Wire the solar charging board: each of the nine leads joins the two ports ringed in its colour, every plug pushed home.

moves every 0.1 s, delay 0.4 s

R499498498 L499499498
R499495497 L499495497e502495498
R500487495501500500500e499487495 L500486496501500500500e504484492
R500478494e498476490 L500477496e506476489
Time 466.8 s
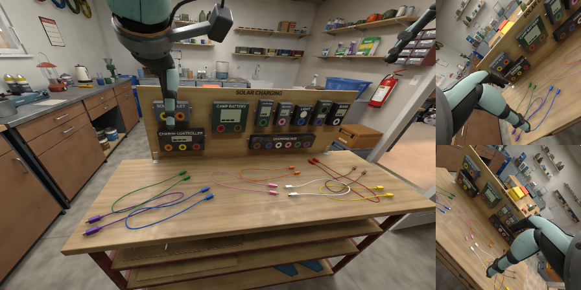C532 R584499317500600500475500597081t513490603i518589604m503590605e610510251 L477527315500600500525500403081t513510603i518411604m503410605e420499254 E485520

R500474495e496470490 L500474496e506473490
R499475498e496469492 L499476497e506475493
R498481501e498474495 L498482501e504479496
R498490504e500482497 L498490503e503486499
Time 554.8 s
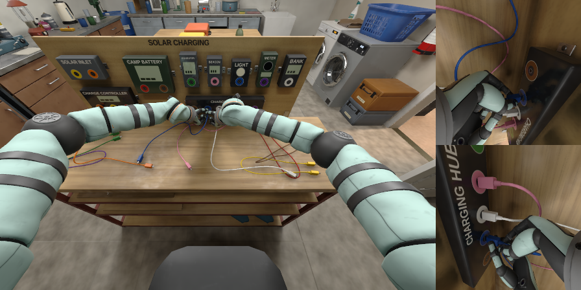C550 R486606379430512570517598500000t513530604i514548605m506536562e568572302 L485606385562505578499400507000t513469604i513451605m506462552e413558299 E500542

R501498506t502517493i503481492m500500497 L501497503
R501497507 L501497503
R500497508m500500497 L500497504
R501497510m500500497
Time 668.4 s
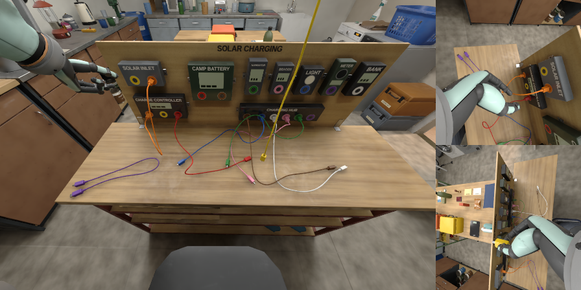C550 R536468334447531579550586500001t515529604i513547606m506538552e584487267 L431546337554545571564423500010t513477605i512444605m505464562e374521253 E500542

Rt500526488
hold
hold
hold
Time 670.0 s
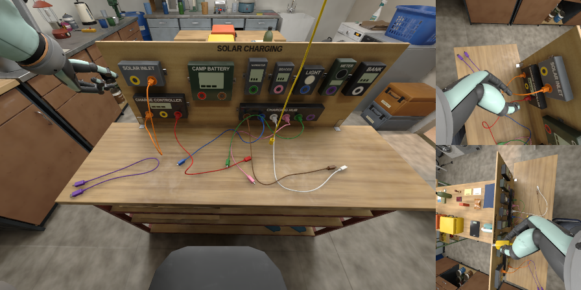C550 R536468334447531579550586500000t510530604i514547606m506538552e584487267 L431546337554545571564423500010t513477605i512444605m505464562e374521253 E500542

hold
hold
hold
hold
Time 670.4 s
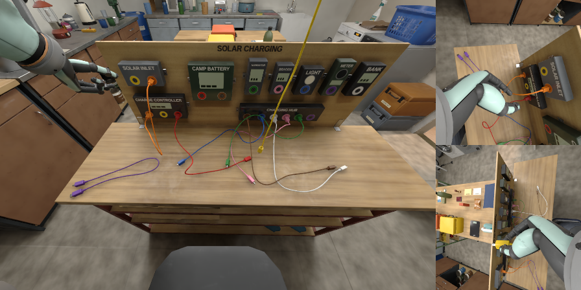C550 R536468334447531579550586500001t512529604i514547606m506538552e584487267 L431546337554545571564423500010t513477605i512444605m505464562e374521253 E500542

hold
hold
hold
hold
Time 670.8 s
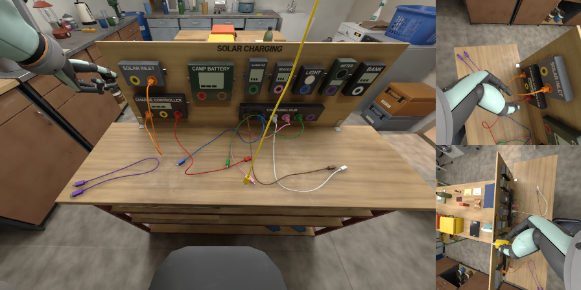C550 R536468334447531579550586500001t513529604i514547606m506538552e584487267 L431546337554545571564423500010t513477605i512444605m505464562e374521253 E500542

hold
hold
hold
B500506500
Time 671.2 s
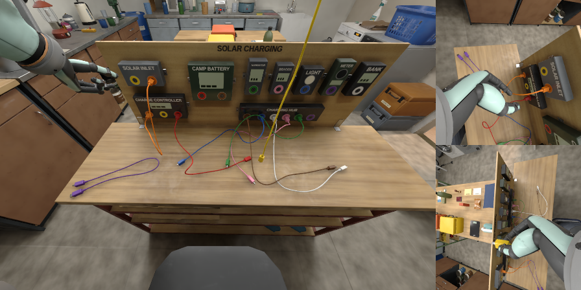C550 R536468334447531579550586500001t513529604i513547606m506538552e584487267 L431546337554545571564423500010t513477605i512444605m505464562e374521253 E500542

B500519500
B500534500
B501546500
B501554500
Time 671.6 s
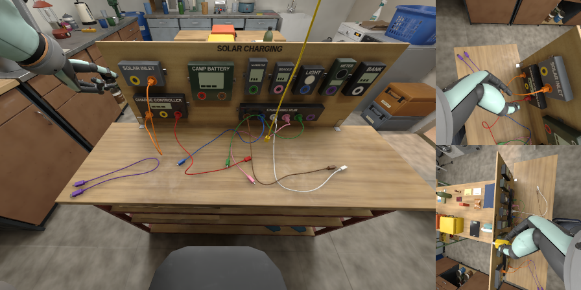C550 R536468334447531579550586500001t513529604i513547606m506538552e584487267 L431546337554545571564423500010t513477605i512444605m505464562e374521253 E500542

B501556500
B500553500
B500545500
B500533500
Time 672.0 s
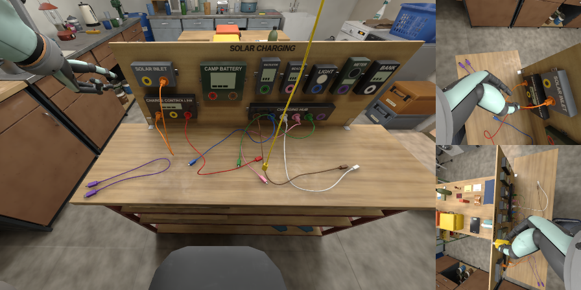C550 R535468334447531579550587500001t513529604i513547606m506538552e584487267 L430546337554545571564423500010t513477605i512444605m505464562e375521252 E500542

B501517500
hold
hold
hold
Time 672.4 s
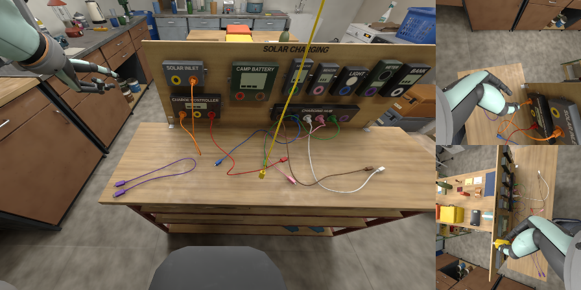C550 R536468334448531579551586500001t514529604i513547606m506538552e588487266 L432547337555545571564423500010t513477605i512444605m505464562e379521253 E500542

hold
hold
hold
hold
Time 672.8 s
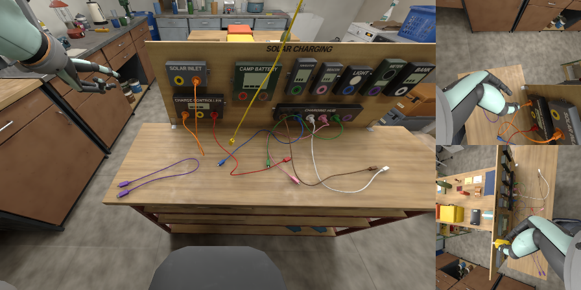C550 R537469335447531579550587499001t514529604i513547606m506538552e583487266 L431546337554546570564424500010t513477605i512444605m505464562e373521253 E500542

hold
hold
hold
R497520500 Lt500502500i500499500
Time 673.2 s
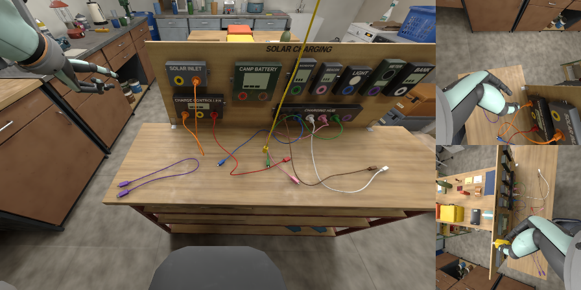C550 R536468334448531579550586500001t514529604i513547606m506538552e584487267 L431546337555545571564423500010t513477605i512444605m505464562e375521253 E500542

R492542502
R491550504499500500500
R489550505
R485548505498500500500
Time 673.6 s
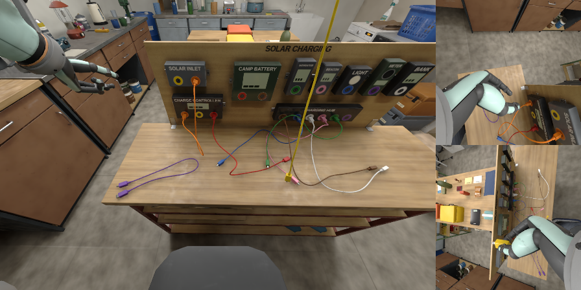C550 R536469335447531579550587500001t514529604i513547606m506538552e583487267 L431546337554545571564423500010t513477605i512444605m505464562e374521253 E500542

R481546505e503512511
R478545506498500500500
R476544506
R476544507
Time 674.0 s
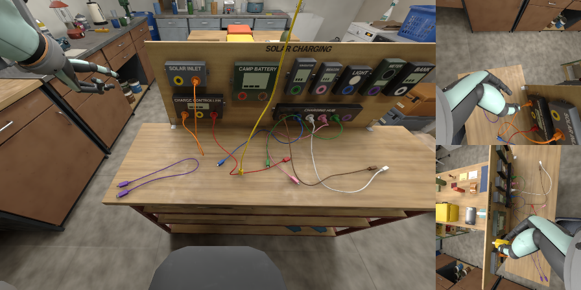C550 R530494337448532579550586499001t514529604i513547606m506538552e593497272 L431546337554545570564423500013t513479605i513443605m505464562e374521253 E500542

R476544507498500501500
R476544507
R476544507
R476543507499500500500e483513519
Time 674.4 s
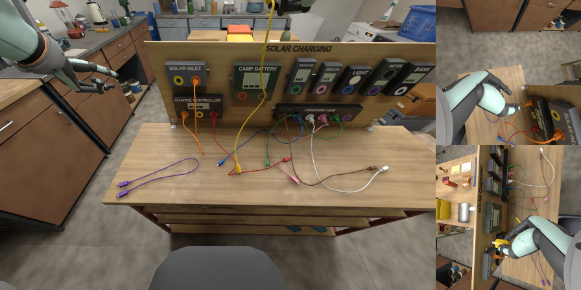C550 R521512340448533579550586497001t514529604i513547606m506538552e593500276 L431546337554545571564423500013t513479605i513443605m505464562e374521253 E500542

R476543507
R476543507499500500500
R477544507 L503501500500500499500
R477544507499500500500 L513516506500500495500
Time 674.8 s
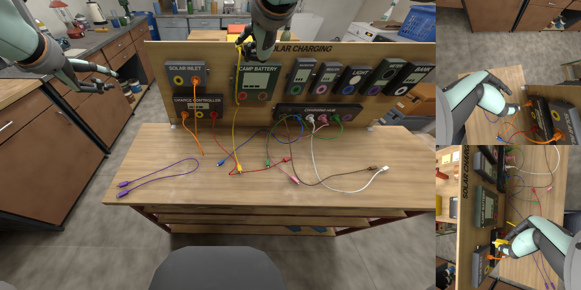C550 R508535344448534578550587495001t515529604i513547606m506538552e585508287 L431546337554545571564423500013t513479605i513443605m505464562e374521252 E500542

R477544507 L524531513500500490500
R477544508499500501500t502526488 L529538516500500488500
R477544507 L530539515500500488500
R476543507499500500500 L531539515500501488500
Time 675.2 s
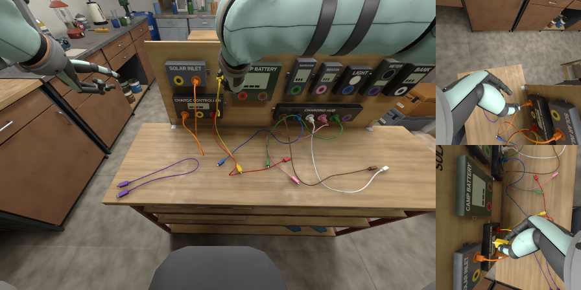C550 R499553348449535578550586494001t515529604i513547606m506538552e578514294 L432548338555544571563422500013t513479605i513443605m505464562e375521253 E500542

R477543507499500500500 L531538515500501487500
R479544509 L530539515501500487500
R482543512499500500500 L530539515501500488500
R489542517 L530538515500500488500e514526526
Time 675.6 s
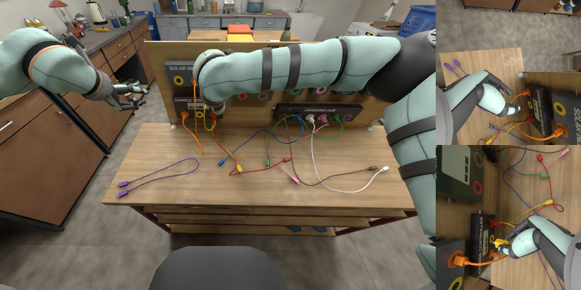C550 R487573351449537578550586492001t514529604i513547606m506538552e567525300 L444564345562535570548412500013t513479605i513443605m505464562e377526262 E500542

R497538521t502526488i506472485 L528536514500500488500
R501527520 L523529511500500490500
R503515516 L517520507500500493500
R502507510 L510511503501500496500
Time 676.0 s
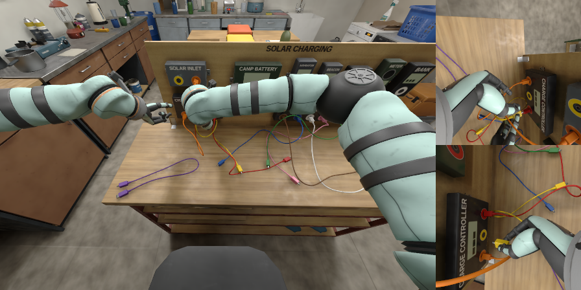C550 R478595358449539577550586490001t514529604i513547606m506538552e554542305 L459584353568521570529404500013t513479605i513443605m505464562e382539276 E500542

R502503505 L506505501
hold
hold
hold
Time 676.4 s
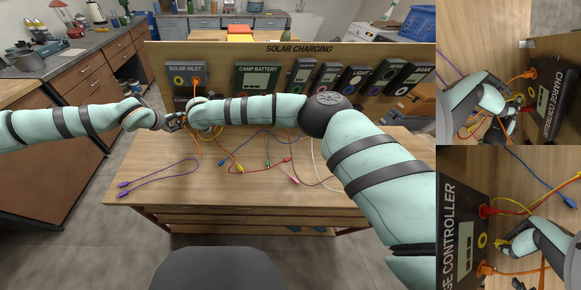C550 R478604364449538577550586490001t514529604i513547606m506538552e551549305 L466593357570513570518402500013t513479605i513443605m505464562e385547280 E500542

R501498499
hold
R501497499
hold
